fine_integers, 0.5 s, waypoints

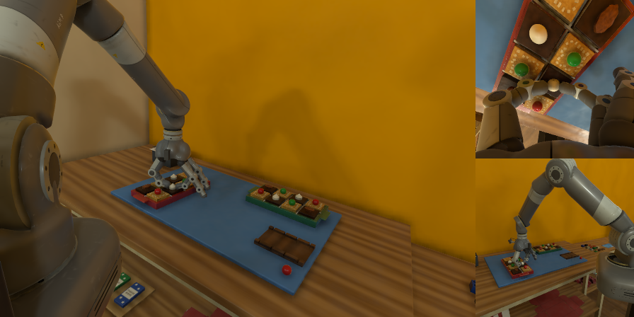R 614 -107 45, 0 -1 -100, -17 -99 1, 18, tips 0 -23 157, 30 111 167, 0 18 160, -30 111 168. Base. Camera -200 -232 437, 94 -10 -32, -8 -99 9
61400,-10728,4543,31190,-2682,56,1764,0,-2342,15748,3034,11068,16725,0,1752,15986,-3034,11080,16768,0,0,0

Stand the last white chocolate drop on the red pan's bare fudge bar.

61400,-10729,4532,31188,-2681,55,2112,0,-2600,15759,3034,11035,16746,0,1975,16016,-3034,11134,16701,-3,0,0
